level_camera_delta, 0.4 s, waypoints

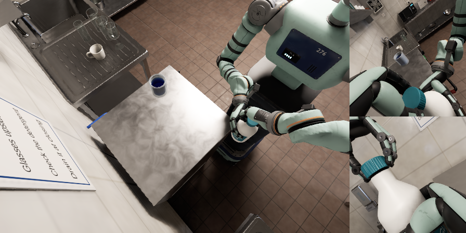R 248 675 217, 46 13 -88, -89 0 -46, 63, tips 15 -10 103, 13 68 106, 2 63 108. L 233 582 227, 10 99 11, 80 -2 -60, 31, tips 12 -12 105, 17 -56 106, 3 -54 105. Camera 1891, -4 92 39, 100 4 0

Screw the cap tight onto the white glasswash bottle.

R500499501500500500485t497532503i503467491m502477492 L501505501500500500485t503469492i500521492m500509496
